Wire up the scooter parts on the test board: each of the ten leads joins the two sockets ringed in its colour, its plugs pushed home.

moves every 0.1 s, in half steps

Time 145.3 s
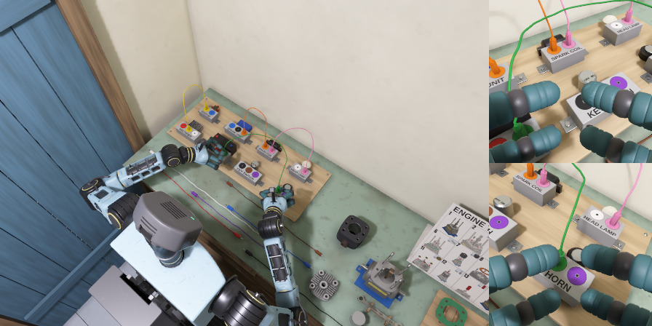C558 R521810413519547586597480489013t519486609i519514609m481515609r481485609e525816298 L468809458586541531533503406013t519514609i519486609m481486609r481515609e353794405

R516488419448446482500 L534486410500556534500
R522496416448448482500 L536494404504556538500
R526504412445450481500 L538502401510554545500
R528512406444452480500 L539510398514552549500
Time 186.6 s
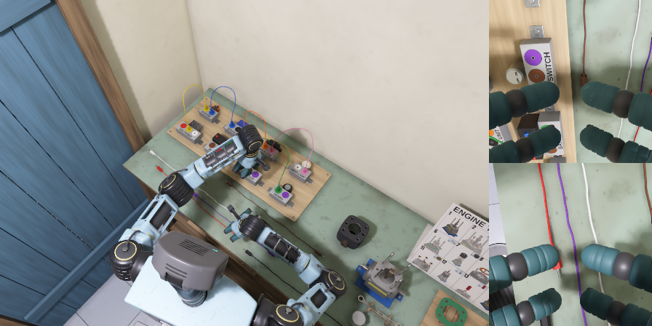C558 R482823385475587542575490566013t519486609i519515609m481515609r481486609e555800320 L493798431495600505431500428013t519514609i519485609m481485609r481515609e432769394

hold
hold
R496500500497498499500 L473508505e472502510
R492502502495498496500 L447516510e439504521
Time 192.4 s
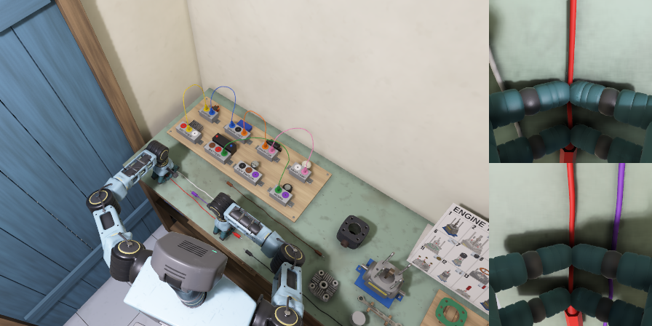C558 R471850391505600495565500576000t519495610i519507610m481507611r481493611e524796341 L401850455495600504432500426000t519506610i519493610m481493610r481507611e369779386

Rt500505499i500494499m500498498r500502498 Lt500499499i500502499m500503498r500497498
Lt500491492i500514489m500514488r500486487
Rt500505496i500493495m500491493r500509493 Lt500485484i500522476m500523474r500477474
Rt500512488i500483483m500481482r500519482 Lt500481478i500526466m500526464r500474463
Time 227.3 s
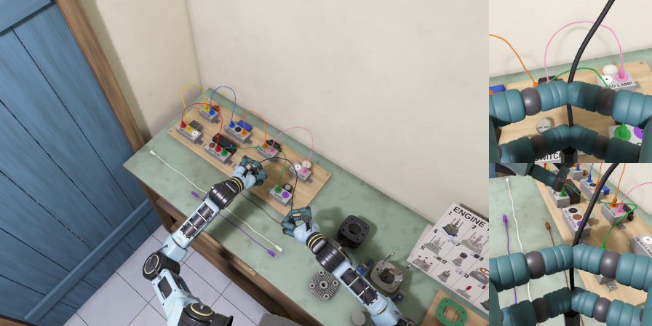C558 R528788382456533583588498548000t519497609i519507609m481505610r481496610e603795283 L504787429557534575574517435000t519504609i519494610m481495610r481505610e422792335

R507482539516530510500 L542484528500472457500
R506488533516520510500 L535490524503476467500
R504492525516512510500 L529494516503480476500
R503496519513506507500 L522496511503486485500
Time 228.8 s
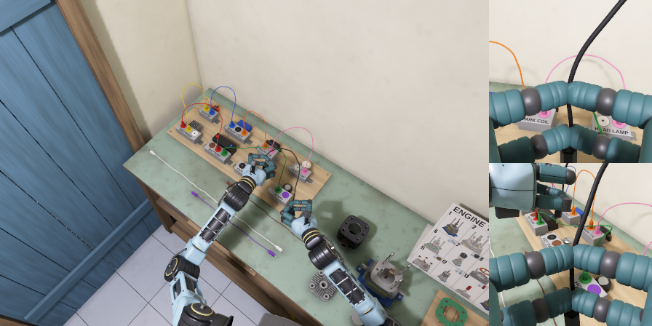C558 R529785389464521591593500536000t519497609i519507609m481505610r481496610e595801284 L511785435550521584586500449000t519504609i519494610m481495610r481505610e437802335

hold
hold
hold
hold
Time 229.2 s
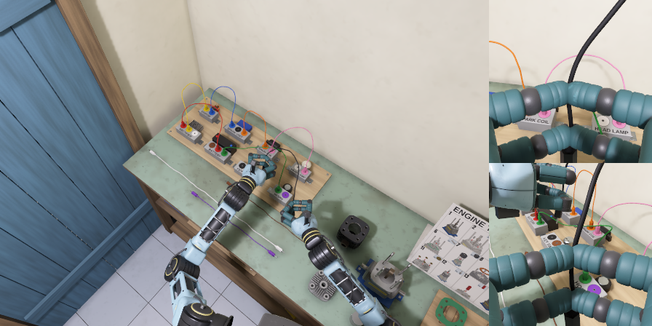C558 R529785389464521591593500536000t519497608i519507609m481505610r481496610e595801284 L511785435550521584586500449000t519504609i519494610m481495610r481505610e437802335

hold
hold
hold
hold
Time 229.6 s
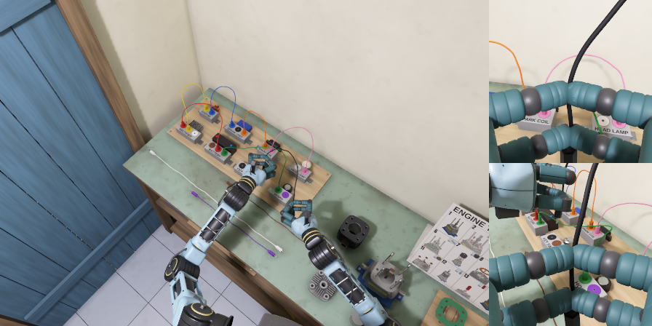C558 R529785389464521591593500536000t519497608i519507609m481505610r481496610e595801284 L511785435550521584586500449000t519504609i519494610m481495610r481505610e437802335

hold
B500502499
B502507498
B504515495
B505523493
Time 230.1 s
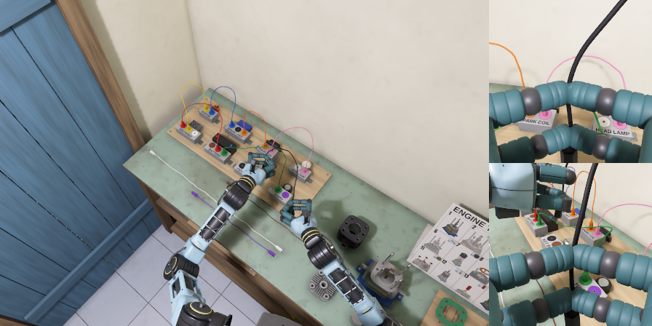C558 R529785390465521591593500536000t519497608i519507609m481505610r481496610e593801285 L510785435550521584586500448000t519504609i519494610m481495610r481505610e435802337

B507530490
B509537488
B510544486
B511549484
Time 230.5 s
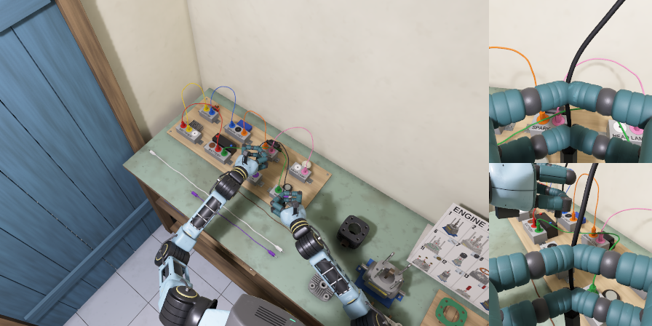C558 R521785399468521593595500532000t519497608i519507609m481505610r481496610e581801292 L504785446554521582584500445000t519504609i519494610m481495610r481505610e425802349

B513554483
B514558482
B515560480
B515562479
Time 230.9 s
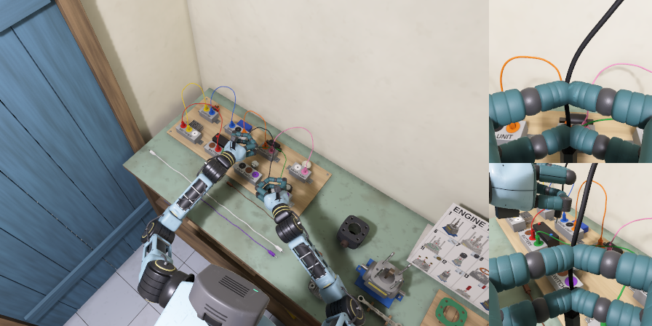C558 R510785412473521594596500528000t519497608i519507609m481505610r481496610e563801303 L495785459557521579581500441000t519504609i519494610m481495610r481505610e411802369

B516564479
B516564479
B515563480
B515562480
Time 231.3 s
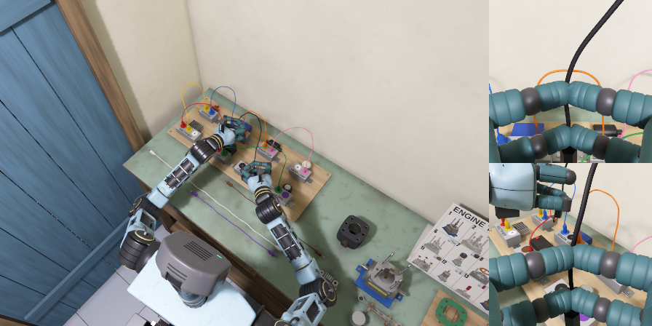C558 R496785431480521596598500521000t519497608i519507609m481505610r481496610e544801317 L485785480563521575577500436000t519504609i519494610m481495610r481505610e396802392

B514559481
B513555482
B512551484
B511546485
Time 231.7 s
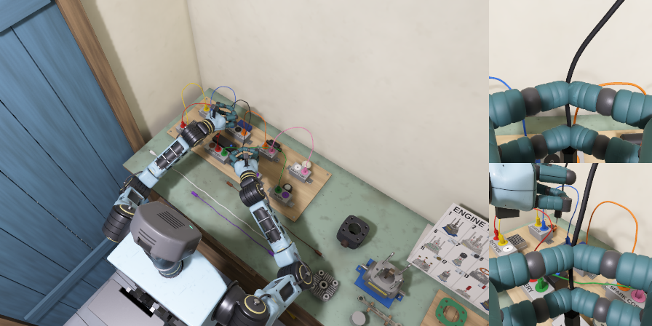C558 R488785445484521597599500516000t519497608i519507609m481505610r481496610e528801330 L479785494567521572573500432000t519504609i519494610m481495610r481505610e384802414

B510539487
B508532489
B506526492
B504518494
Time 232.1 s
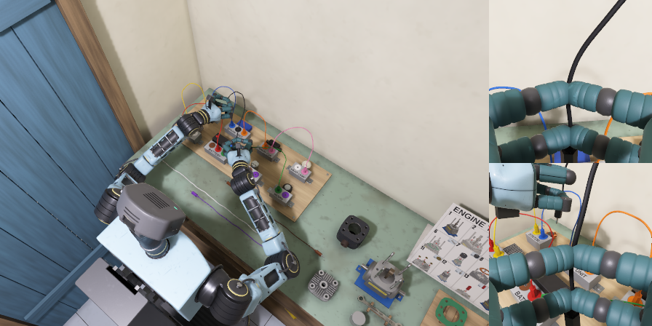C558 R481785457488521597599500512000t519497608i519507609m481505610r481496610e519801338 L475785506569521569570500429000t519504609i519494610m481495610r481505610e378802427

B502510497
hold
hold
hold
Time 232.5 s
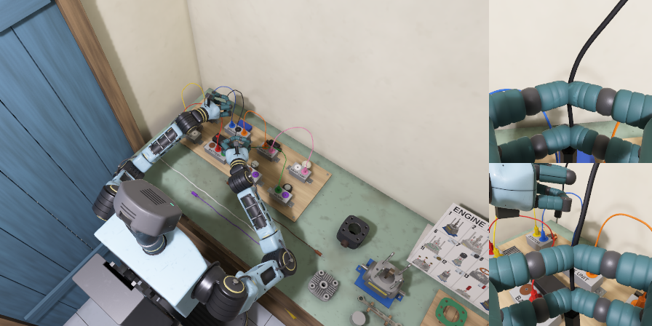C558 R481785458489521597599500512000t519497608i519507609m481505610r481496610e517801340 L474785507570521568570500429000t519504609i519494610m481495610r481505610e377802429

hold
hold
hold
hold
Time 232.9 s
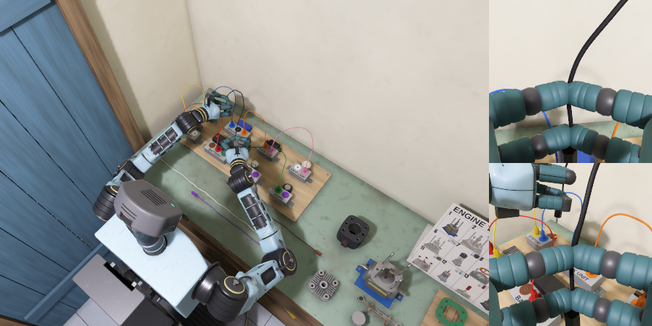C558 R480785458489521597599500512000t519497608i519507609m481505610r481496610e517801340 L474785507570521568570500429000t519504609i519494610m481495610r481505610e377802429

hold
R501526497501496502500 L505524497499504498500
R498554501504488503500 L509554500498512496500
R497582506506474508500 L517582498495528494500
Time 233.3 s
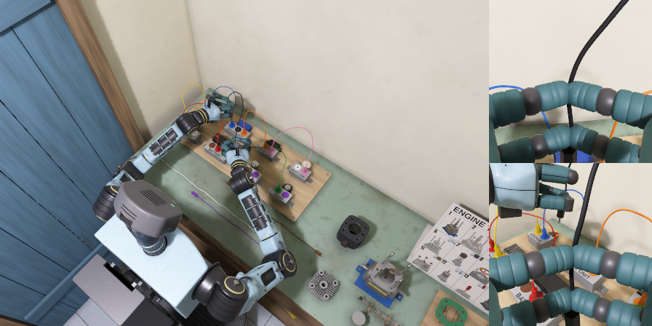C558 R480789458486520597599501514000t519497608i519507609m481505610r481496610e517802339 L475789507572521567568499427000t519504609i519494610m481495610r481505610e376803428

R498594510508466511500 L519592501493536490500
R504594512505482506500 L515592510496518493500
R506588515500506500500 L511586517502492499500
R501570515495522494500 L513568511505476506500
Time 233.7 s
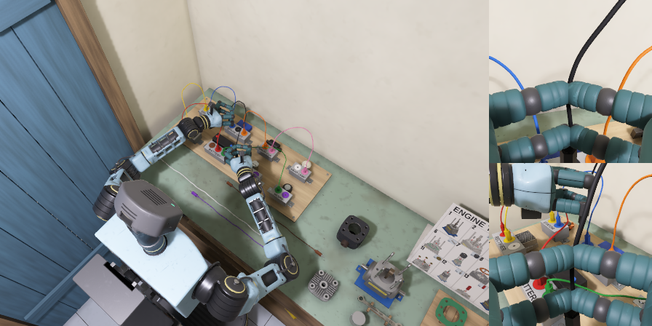C558 R480805461475517595597503525000t519497608i519507609m481505610r481496610e517804336 L478805509580519557559495420000t519504609i519494610m481495610r481505610e374802429

R499554512494526492500 L511552508507472510500
R500536509495522494500 L508536507506478508500
R502528508 L507528505
R500516504 L505516502501494502500
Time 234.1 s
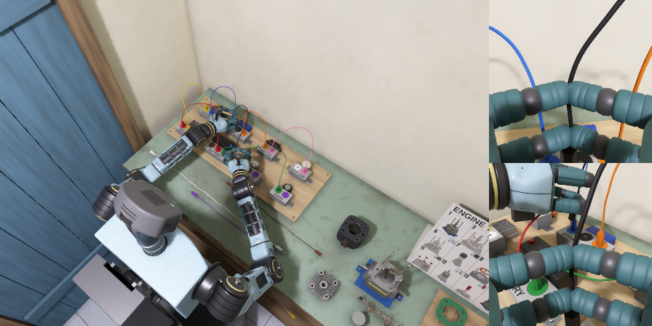C558 R480813464487520597599501513000t519497608i519507609m481505610r481496610e506811336 L479813511571520567569500427000t519504609i519494610m481495610r481505610e384810422

hold
hold
hold
hold
hold
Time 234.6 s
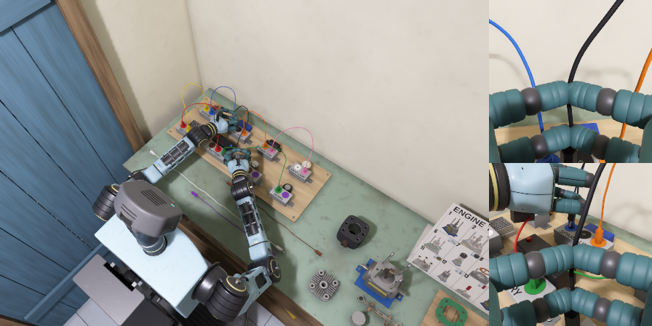C558 R480814464488521597599501512000t519497608i519507609m481505610r481496610e505812336 L480814511570521568570500428000t519504609i519494610m481495610r481505610e385810421

R509504500 L512504501
R519508501 L524510503
R525512500 L534514505
R525516500 L536516504
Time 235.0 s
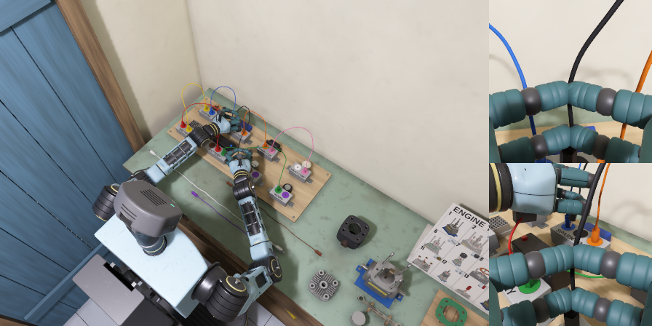C558 R482815464488521597599500512000t519497608i519507609m481505610r481496610e506811336 L482815512570521568570500428000t519504609i519494610m481495610r481505610e389810422

R517516502e511492503 L529516503
R508518503e505494506 L517516502
R502518504 L507516501
R499516503 L503514501
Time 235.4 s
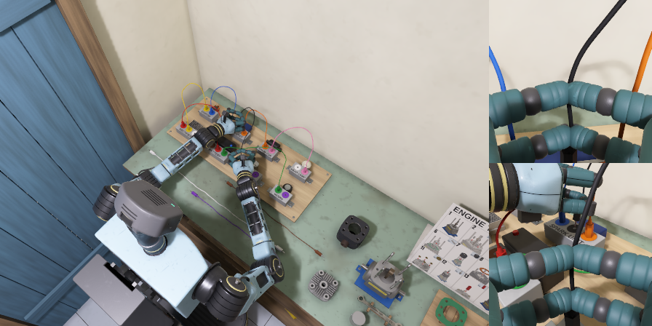C558 R485818465488520597599501512000t519497608i519507609m481505610r481496610e507811337 L487818513570521568570500428000t519504609i519494610m481495610r481505610e393809422

R498512501 L502512499
R499506498 L502508499
R503506492 L495504494
R504506487 L487504489
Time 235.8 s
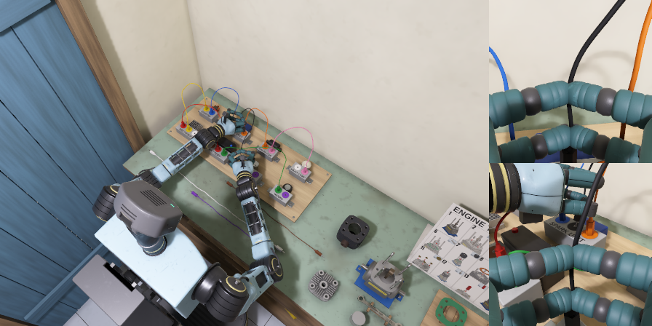C558 R484820466488520597599500512000t519497608i519507609m481505610r481496610e507811337 L487820513570520568570500428000t519504609i519494610m481495610r481505610e393809422

R507506483 L483504484
R507506483 L483504484
R505506488
hold
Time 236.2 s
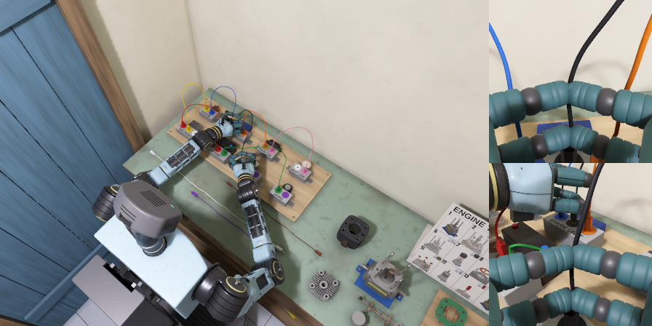C558 R485820463488520597599500512000t519497608i519507609m481505610r481496610e508811335 L485820511570521568570500428000t519504609i519494610m481495610r481505610e390811420

hold
hold
hold
hold
